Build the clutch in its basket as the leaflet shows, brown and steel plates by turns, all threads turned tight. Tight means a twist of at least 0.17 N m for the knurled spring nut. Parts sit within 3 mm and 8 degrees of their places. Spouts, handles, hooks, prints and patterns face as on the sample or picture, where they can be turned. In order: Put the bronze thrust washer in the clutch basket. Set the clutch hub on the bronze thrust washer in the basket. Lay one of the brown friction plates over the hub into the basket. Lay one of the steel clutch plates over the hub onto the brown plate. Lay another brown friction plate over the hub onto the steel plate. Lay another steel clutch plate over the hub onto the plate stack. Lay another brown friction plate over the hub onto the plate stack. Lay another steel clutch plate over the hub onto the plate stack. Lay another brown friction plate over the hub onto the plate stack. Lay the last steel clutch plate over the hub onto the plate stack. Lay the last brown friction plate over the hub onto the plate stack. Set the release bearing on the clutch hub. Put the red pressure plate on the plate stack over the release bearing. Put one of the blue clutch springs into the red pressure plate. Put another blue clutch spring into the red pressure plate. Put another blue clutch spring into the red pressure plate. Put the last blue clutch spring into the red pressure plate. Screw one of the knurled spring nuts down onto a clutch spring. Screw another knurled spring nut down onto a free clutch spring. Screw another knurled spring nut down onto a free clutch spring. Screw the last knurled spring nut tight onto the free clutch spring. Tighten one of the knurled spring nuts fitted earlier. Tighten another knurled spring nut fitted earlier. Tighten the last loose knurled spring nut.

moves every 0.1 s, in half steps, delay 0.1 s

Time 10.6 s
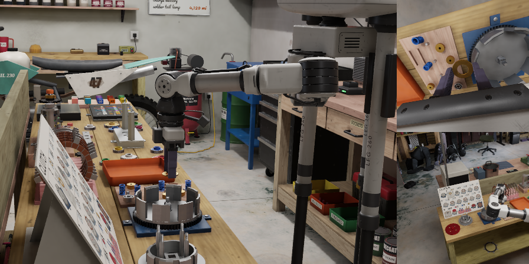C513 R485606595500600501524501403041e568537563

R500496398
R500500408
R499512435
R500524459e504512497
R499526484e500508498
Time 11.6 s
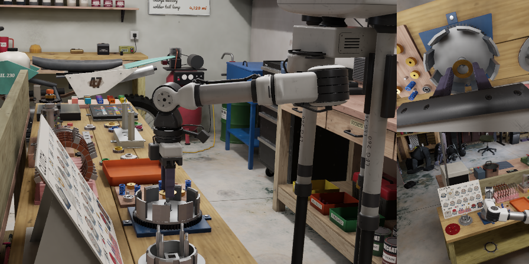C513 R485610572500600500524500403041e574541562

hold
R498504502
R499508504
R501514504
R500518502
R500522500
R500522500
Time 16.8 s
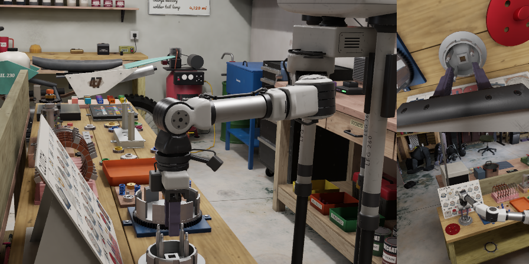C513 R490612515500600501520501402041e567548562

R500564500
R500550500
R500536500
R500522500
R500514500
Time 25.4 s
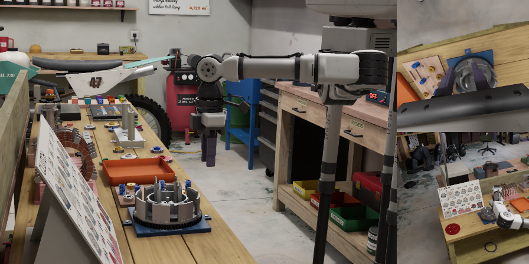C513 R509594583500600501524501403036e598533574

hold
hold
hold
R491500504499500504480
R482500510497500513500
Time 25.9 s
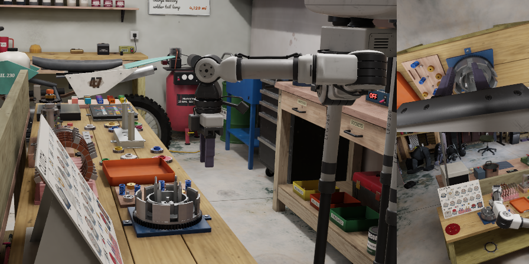C513 R508594583500600501524501403036e598533574

R465500517495500524500
R451502522492500530500
R440500527491500537500
R437498529490500541500e505514497
R437496529490500541500e505514497
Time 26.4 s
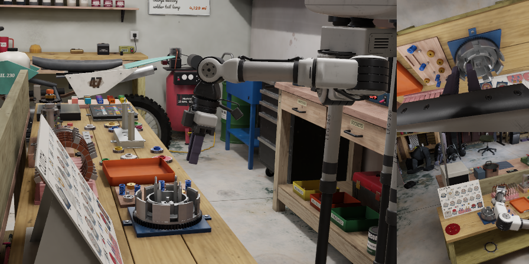C513 R497594588477597495524500403016e599536573

R439498529490500541500e500514498
R439498529492502538500
R444496528491502537500
R457496521493500528500
R472498514496500519500
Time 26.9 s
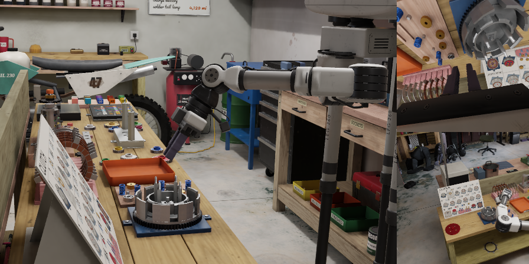C513 R482593595446583487524500403016e598540572

R487500507
hold
hold
hold
R498500500e497540496
Re494590493
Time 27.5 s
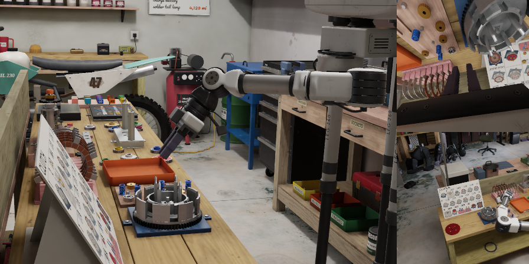C513 R480593596442580486524500403016e598543572

Re489620498
Re487614505
R500500500e480616514
Re476614521
Re473604528
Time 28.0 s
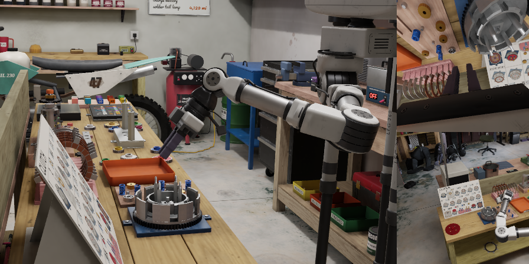C513 R480593596442580486524501403016e595569572

R500502500498500502500e470600535
Re468596541
R500500500e463590546
Re458584554
R498500500e456574556
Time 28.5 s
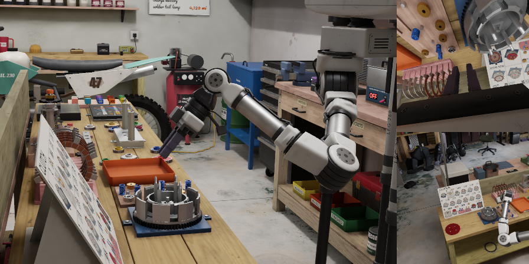C513 R480593596441580486523500403016e587594582

R498500500e457566558
Re457560558
Re455554560
Re455546560
R500498500e457540560
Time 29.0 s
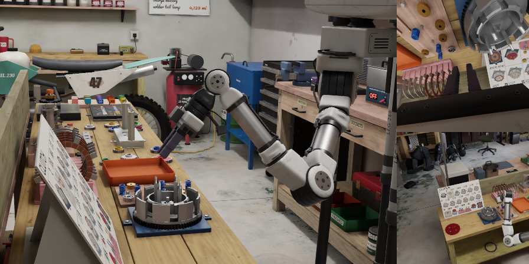C513 R480593596441580487523501403016e576611596

Re459534559
R500500500500498500500e459528559
R498500500e461524559
Re463520557
Re470514545
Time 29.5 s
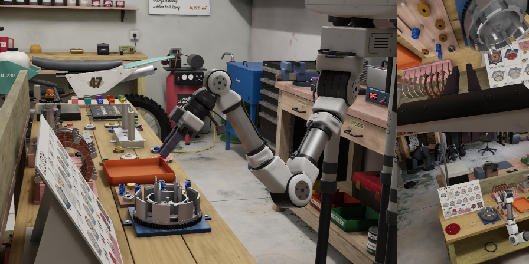C513 R479593596441580486524501403016e566619611

hold
hold
hold
hold
R498496500
R494486499497502505500e491498504
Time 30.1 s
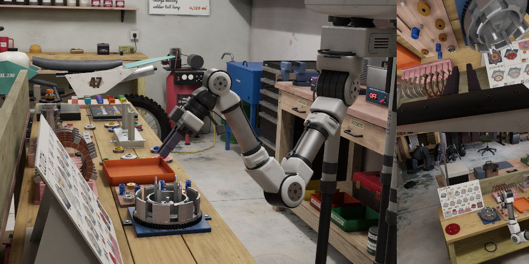C513 R479593596441580486524501403016e562621617

R487472497496502509500e483494508
R479458496495504513500e477490509
R473444497493506516500e469484510
R469430498490506520500e462482514
R467418497489506525500e457480519
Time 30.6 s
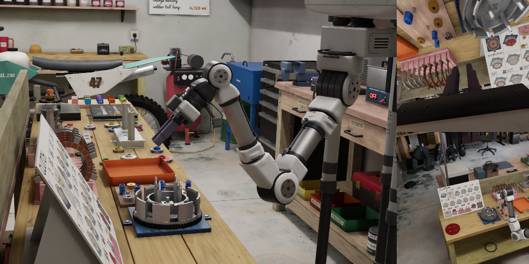C513 R475583596433573485520498402016e558619618

R465406497490506529500e452476526
R465398497488506533500e448472533
R467392499489506535500e443470542
R469392500489506535500e441468549
R471392500491504535500e438464558
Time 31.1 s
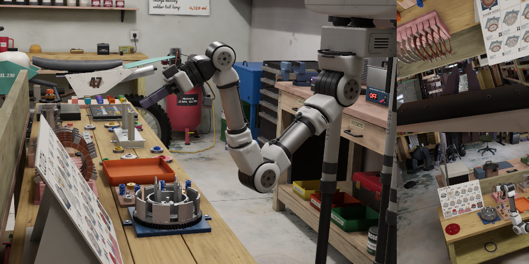C513 R466559595416551483516494401016e545612626

R477400499493502536500e440462567
R481410498495502536500e444462577
R483424495497500533500e448462586
R482442493500498529500e454460593
R482464491503496526500e461458600
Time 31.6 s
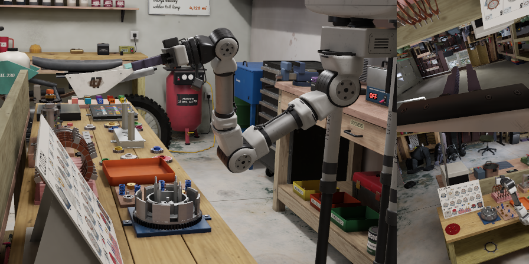C513 R460536594404523483516494401016e530602643

R482486491504494522500e469458606
R479510496507494515500e477460607
R474532503508494509500e485462607
R471554510509494504500e495462605
R472572512508494498500e501462606
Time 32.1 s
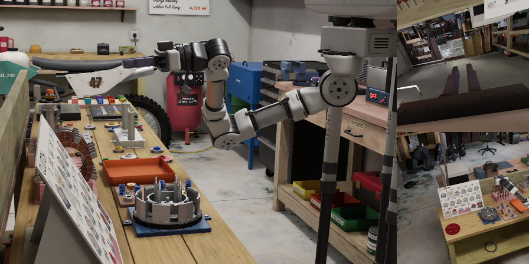C513 R455537594402510481520501402016e523592669

R478586511507492493500e507462594
R482596512506490489500e511464585
R485602517503492485500e514466577
R487602525502496481500e514466569
R490596533500498482500e516472560
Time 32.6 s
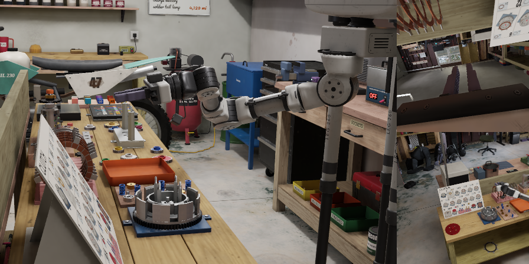C513 R450560597405519476526504403016e525583692

R493586534501498484500e516476550
R497576533501500484500e517484545
R498558529501500485500e513484532
R499542523500502490500e509488523
R498522513e504492511
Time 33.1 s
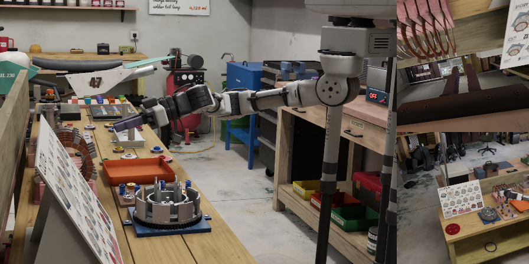C513 R448579606408531475526501404016e529578704

R501508504
hold
hold
hold
R499514504502500498500
R496528511501502494500
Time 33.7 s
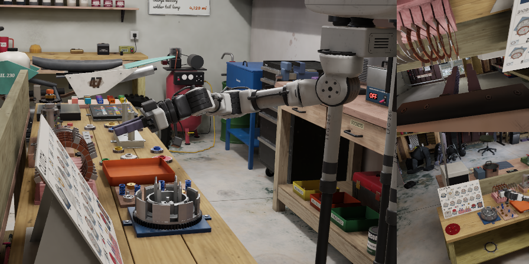C513 R448581607409532476526501403016e530577706

R489550518500502492500
R482560522500502492500e509516506
R470554514500502492500e504512499
R462536502501502496500e493504487
R466522495
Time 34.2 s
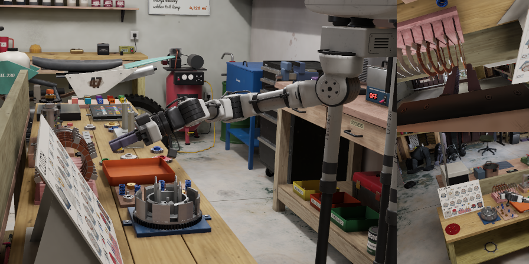C513 R444593610410539478524499403016e531580707

R476514495
hold
R498500498
hold
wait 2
R496502499
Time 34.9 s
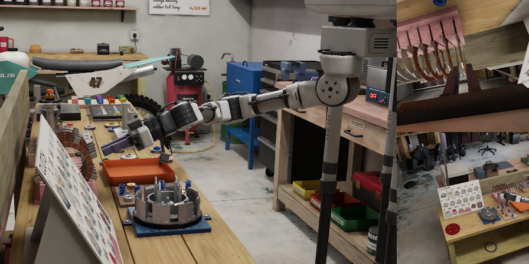C513 R440595609410539478524500403016e530581704

R489504498
R481508496
R477510497
R481510496
R487506497
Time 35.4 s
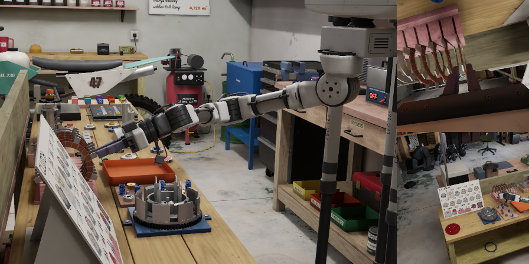C513 R436597609410539478524500403016e529582703

R493504497
hold
hold
R500500500500500500484
hold
hold
